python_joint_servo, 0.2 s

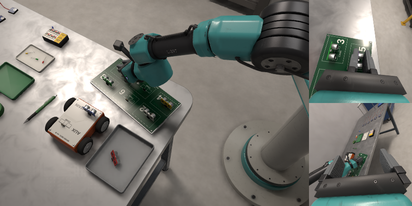R joints 24 15 135 151 50 29, 548 -321 280, 98 6 -20, -7 -83 -56, 94. L joints -19 67 71 63 8 86, 776 -127 49, 55 -57 -61, -72 -70 0, 15. Camera 706 460 783, -3 -51 -86, -100 6 0
right.servo_j([0.414, 0.253, 2.360, 2.630, 0.880, 0.502])
right.gripper.move(0.094)
left.servo_j([-0.335, 1.163, 1.233, 1.106, 0.141, 1.506])
left.gripper.move(0.015)

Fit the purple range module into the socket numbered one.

left.gripper.move(0.000)
